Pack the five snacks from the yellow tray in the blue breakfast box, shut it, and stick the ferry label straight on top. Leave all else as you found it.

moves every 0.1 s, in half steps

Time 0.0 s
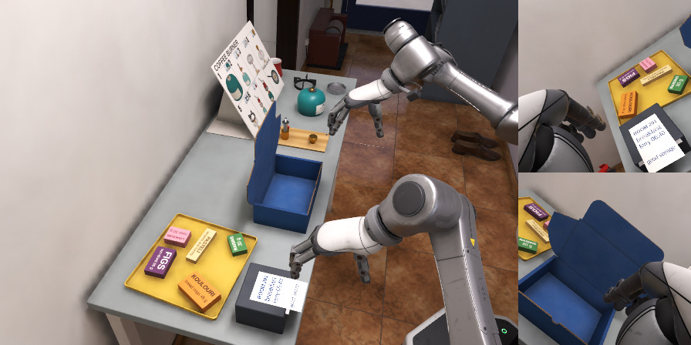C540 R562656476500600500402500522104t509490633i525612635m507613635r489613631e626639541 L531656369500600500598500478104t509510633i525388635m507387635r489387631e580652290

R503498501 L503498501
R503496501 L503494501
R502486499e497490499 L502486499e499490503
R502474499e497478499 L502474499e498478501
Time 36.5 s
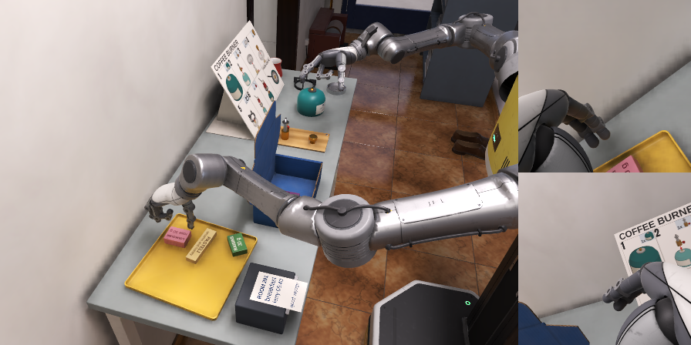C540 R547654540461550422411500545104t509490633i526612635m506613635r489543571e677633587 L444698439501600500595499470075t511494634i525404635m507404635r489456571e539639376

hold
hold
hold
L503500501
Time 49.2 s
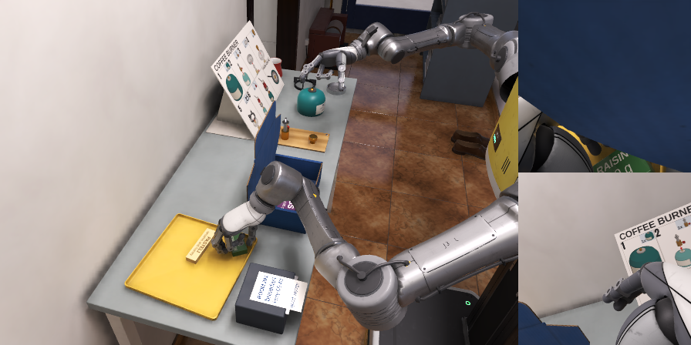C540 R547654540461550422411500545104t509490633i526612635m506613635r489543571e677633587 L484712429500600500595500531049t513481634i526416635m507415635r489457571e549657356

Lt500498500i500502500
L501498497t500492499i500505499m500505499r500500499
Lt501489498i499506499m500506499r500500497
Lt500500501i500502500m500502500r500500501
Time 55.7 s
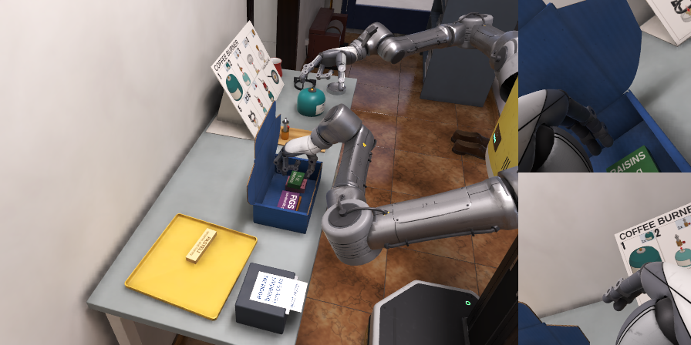C540 R547654540461550422411500545104t509490633i526612635m506613635r489543571e677633587 L526697487500600500596500472051t513483634i526415635m507415635r489456571e545655390

L493442447t500498500i500501500m500501500e482468460
L484468413t500493500i500504500m500503500r500500498e488484421
L481490390t500498500i500502500m500502500r500501500e497496398
L479498385t500496500i500503500m500503500r500500499e504496390
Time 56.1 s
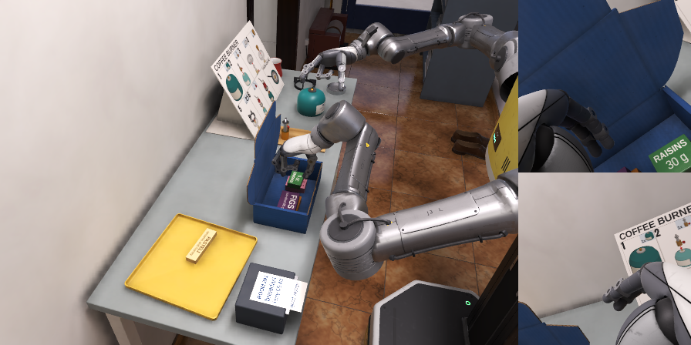C540 R547654540461550422411500545104t509490633i526612635m506613635r489543571e677634587 L524689471500600500596500472044t514478634i526419635m507418635r489457570e543651375

L480502384t500502500i500499500m500501500r500500501e512494388
L481502386i500499500m500499500e519490389
L480502387i500499500m500499500e525486388
L477502386e529480390
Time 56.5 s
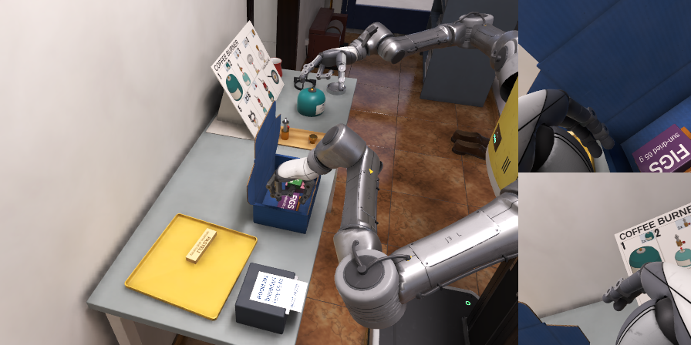C540 R547653540461550422411500545104t509490633i526612635m506613635r489543571e677633587 L519689447500600500596500472046t514480634i526418635m507418635r489457571e547649350

L468504390e533476398
L453506400500502500500e533472411
L427510429500504500500e521474444
L406512458500506500500e504482482
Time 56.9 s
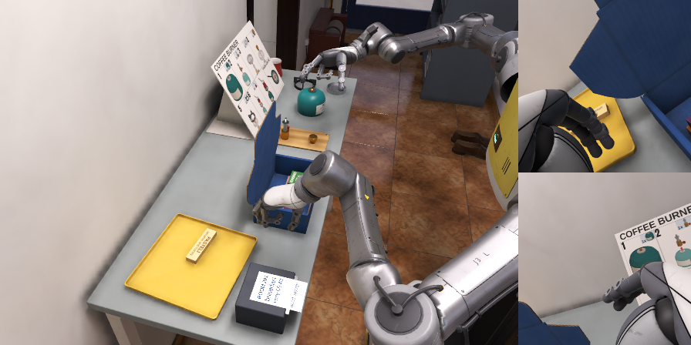C540 R548653540461550422411500545104t509490633i526612635m506613635r489543571e677633587 L509691427500600500595500470046t514480634i526418635m507418635r489457571e553644332

L393514485500508500500e489486513
L389516503501510502500e479494533
L388514511501510502500e473496548
L391514511501508502500e471494553
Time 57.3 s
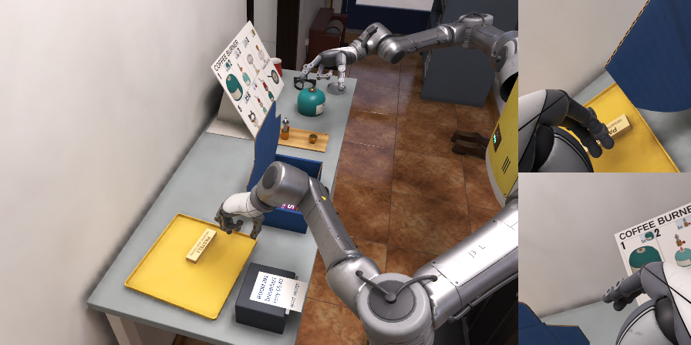C540 R547654540461550422411500545104t509490633i526612635m506613635r489543571e677633587 L485695426501600500593499463046t514480634i526418635m507418635r489457571e549641337

L396512511502508504500
L402512510502508504500
L417510509501506502500
L438508507499504503500
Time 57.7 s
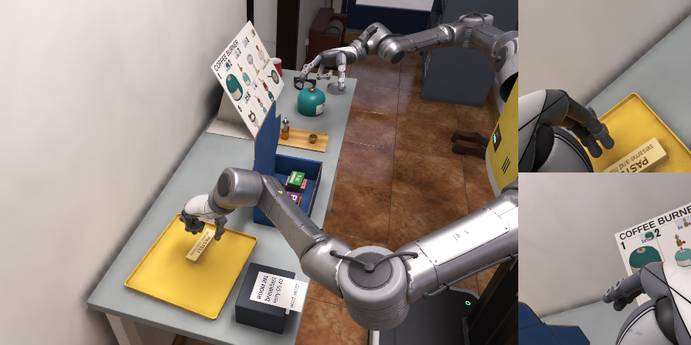C540 R547654540461550422411500545104t509490633i526612635m506613635r489543571e677633587 L464698428502600500591499458046t514480634i526418635m507418635r489457571e544640349

L469502505500502504500
L492498502
hold
hold
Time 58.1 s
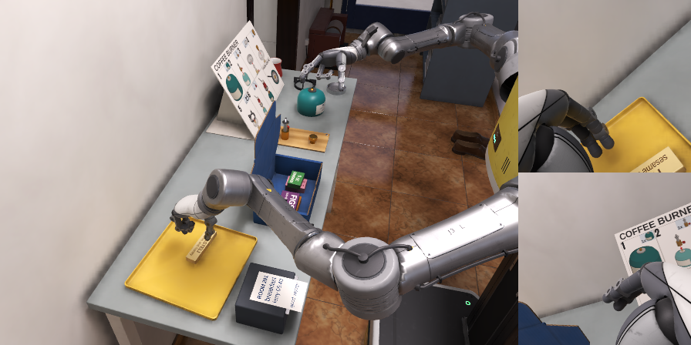C540 R547653540461550422411500545104t509490633i526612635m506613635r489543571e677633587 L460698429500600500590500457046t514480634i526418635m507418635r489457571e543640352

hold
hold
hold
L503498501
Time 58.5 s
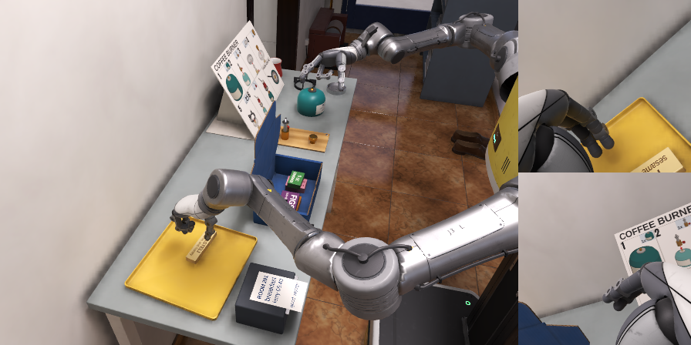C540 R547654540461550422411500545104t509490633i526612635m506613635r489543571e677633587 L460698429500600500590500457046t514480634i526418635m507418635r489457571e543640352

hold
hold
hold
L501522497
L501546497
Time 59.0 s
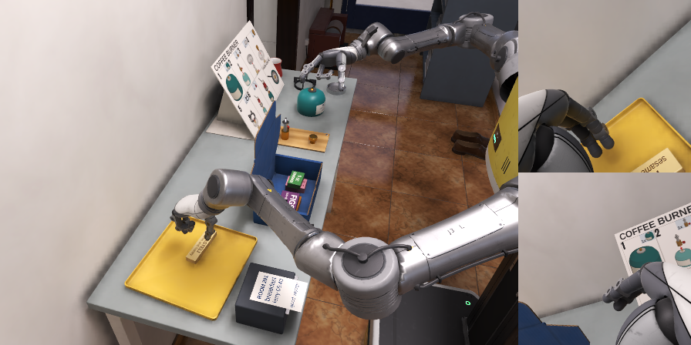C540 R547653540461550422411500545104t509490633i526612635m506613635r489543571e677633587 L460700429500600500590500457046t514480634i526418635m507418635r489457571e543641353

L501554497
L501548497t500499500i500502500m500502500
L503542496t501496500i500505500m500505500
L503532496
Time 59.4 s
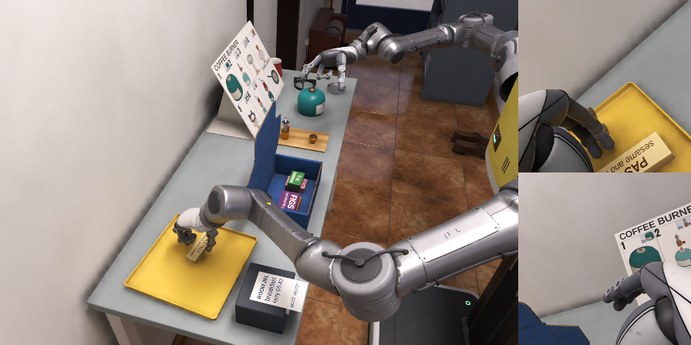C540 R547654540461550422411500545104t509490633i526612635m506613635r489543571e677633587 L459711429500600500590500457042t514479634i526421635m507421635r489457571e544647355

L504518498t500499500i500501500m500501500
Lt500495499i500502499m500502499r500500499
Lt500501500i500501500m500501500r499500500
Lt500498500i500502500m500502500r500500501
Lt500498501i500503501m500504501r500500501
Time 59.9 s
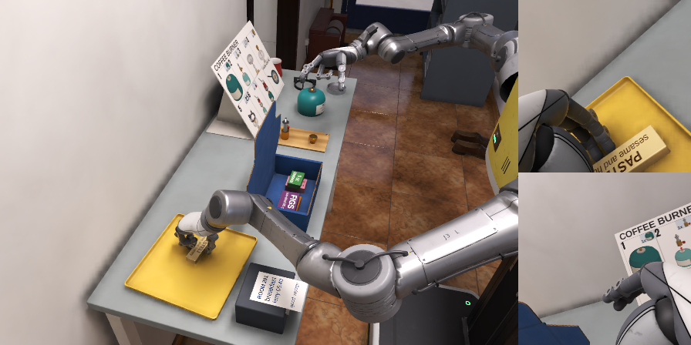C540 R547654540461550422411500545104t509490633i526612635m506613635r489543571e677633587 L460713429500600500590500457036t514476634i526424635m507424635r489457571e545649355

Li500505500m500505500
Lt501496500i500505500m500505500
Lt501495500i500506500m500506500
Lt500500499i500505500m500505500
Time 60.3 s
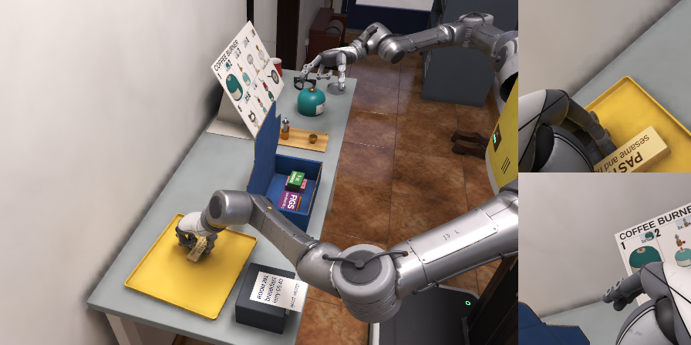C540 R547654540461550422411500545104t509490633i526612635m506613635r489543571e677633587 L460713429500600500590500457028t515473634i526429636m507429636r489457572e545649355

Lt500496499i500502499m500502499r500500499
Lt501489498i499503499m500503498r500500497
Lt502483496i499504498m499504497
Lt501485496i499506498m499506497r500500497
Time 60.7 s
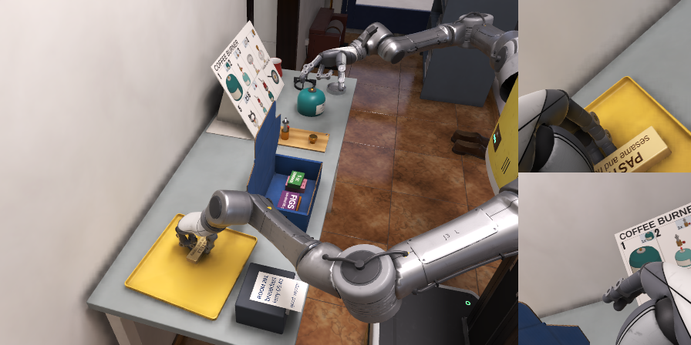C540 R547654540461550422411500545104t509490633i526612635m506613635r489543571e677633587 L460713429500600500590500457026t515472634i526430636m507430635r489456569e545649355

Lt501485497i499508498m500508498r500500497
Lt501486497m500508498r500500497
Lt501486497r500500497
Lt501485496r500499497
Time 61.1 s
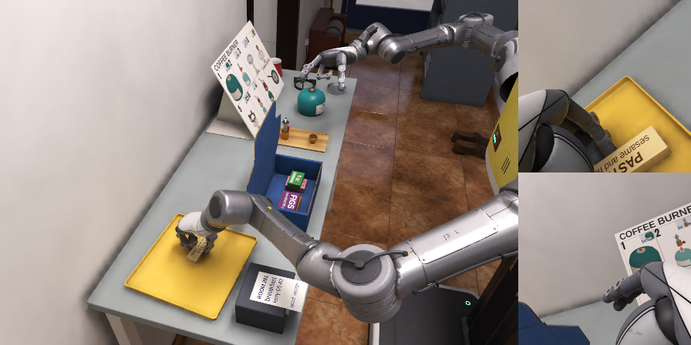C540 R547654540461550422411500545104t509490633i526612635m506613635r489543571e677633587 L460713429500600500590500457025t515472634i526430636m507430636r489456566e545649355

Lt501485496r500499497
Lt501485496r500499497
Lt501485496r500499497
Lt501485496
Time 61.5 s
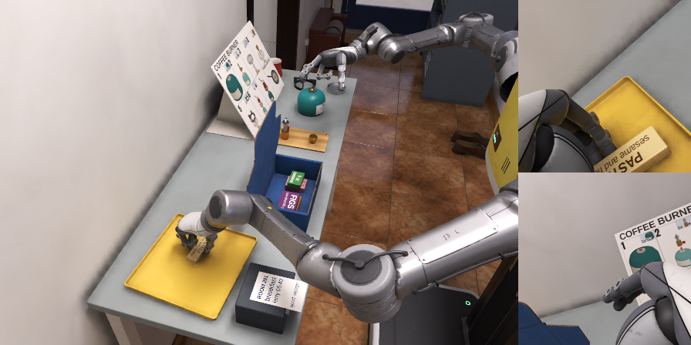C540 R547654540461550422411500545104t509490633i526612635m506613635r489543571e677633587 L460713429500600500590500457025t515471634i526430636m507430636r489455562e545649355

L503496496t501485497r500499499
Lt501486497r500499499
L501498497t501485496
Lt501485496
Lt501485496
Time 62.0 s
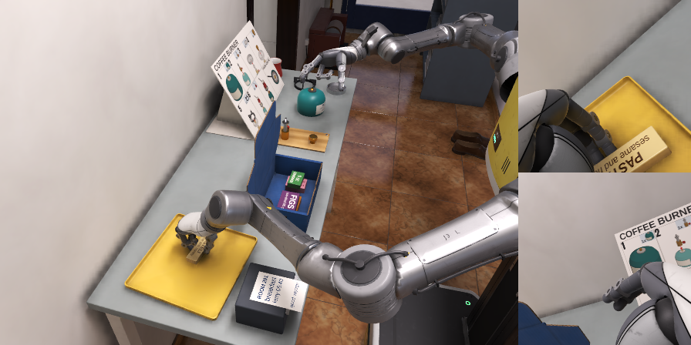C540 R547654540461550422411500545104t509490633i526612635m506613635r489543571e677633587 L459713429500600500590500457025t515471634i526430636m507430636r489454560e545649355

L503484496t501485496
L503460496t501485496e490472494
L512442498t501485496e492466484
L531434495500498500500t501486496
